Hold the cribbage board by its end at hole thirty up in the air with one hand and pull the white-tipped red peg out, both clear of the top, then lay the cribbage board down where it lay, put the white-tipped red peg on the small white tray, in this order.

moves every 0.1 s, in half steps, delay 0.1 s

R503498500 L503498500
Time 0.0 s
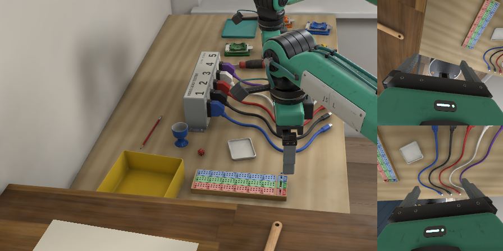C536 R544677554501600501508499600110e614634615 L534655435500600500508500600110e587612360

B504497494
B513489479
B523479463
B528474454
B526475456
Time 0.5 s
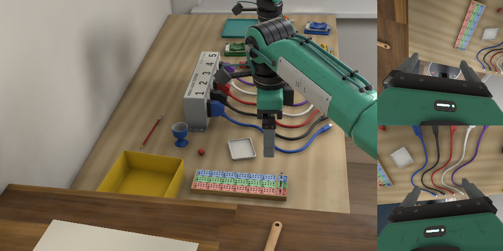C536 R545677577501600501518499598110e621634630 L523655459500600500518500598110e569612379

B518483470
hold
hold
hold
hold
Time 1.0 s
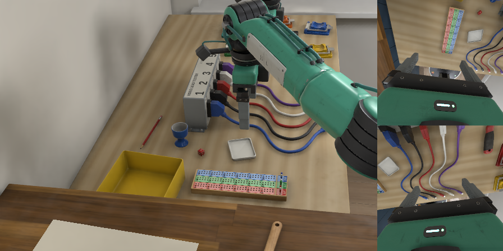C536 R547676587500600501523499597110e625634638 L520654471500600500523500597110e560612389

L497502508
hold
R502496497
hold
hold
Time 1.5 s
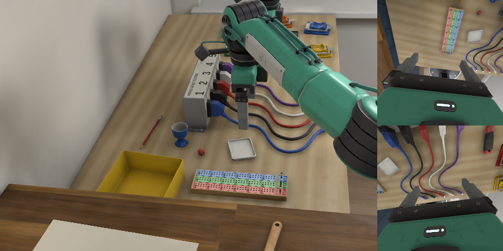C536 R547677588501600500523499597110e625634638 L519655472500600500523500597110e560612390

hold
R502500487500496500460 L493506507
R503500468500490500460 L481516516
R503500443500480500460 L466532527
R502502423500472500460 L453548535
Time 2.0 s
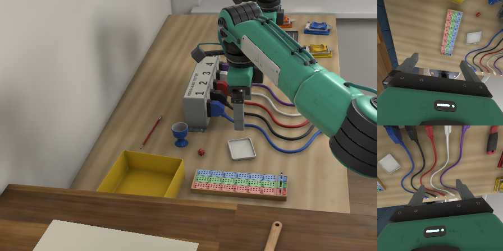C536 R547677582501600500515500599066e622634636 L515658475500600500523500597110e557613394

R503504409500468500460 L448562539
R503506402500468500479e449492462 L449570538502498501500e470530553
R505506399500466500500 L455578537e473534549
R505506399500464500500 L460582533e473544545
R504510400499466502500 L463588528e476548542
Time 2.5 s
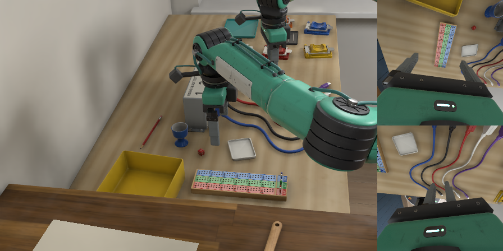C536 R547679555501600501483499599023e608632625 L501679486500600500522500598110e550622407

R503512402499466502500 L467590526500498503500e478546541
R505512403500466500500 L472590522e481548538
R505514403500466500500 L476590520e482554536
R504516407498468499500 L479588517e485550536
R503518419498472499500 L482580515502498501500e488546531
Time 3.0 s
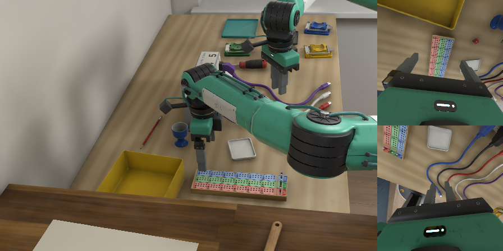C536 R547684529501600501453500588023e594633610 L493704492500600500521500598110e545635416

R505514440499478502500 L489560512e490536528
R504508463499486502500 L494538505
R503502482 L498514503
R502500494500498500500 L502502501500500500500
hold
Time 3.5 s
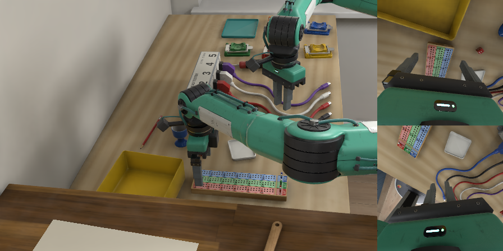C536 R548686520501600501443500582023e589634604 L491714494500600500521500598110e544640419

R502498501
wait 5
R503496500 L503496500
hold
hold
hold
R501500496500496500500 L503508500
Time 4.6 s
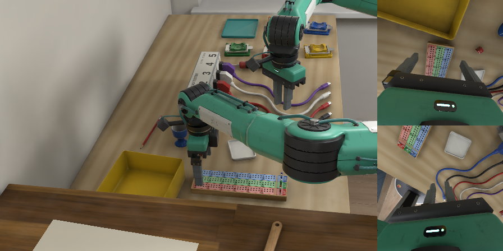C536 R548686520501600501443500582023e589634604 L491713494500600500521500598110e544640419

R501502488500488500500 L503520500500500500490
R499504477499480502500 L502532497
R497504469499474502500 L502542497499502502500
R496504463500470500500 L501542498
R496506461500466500500 L503534500
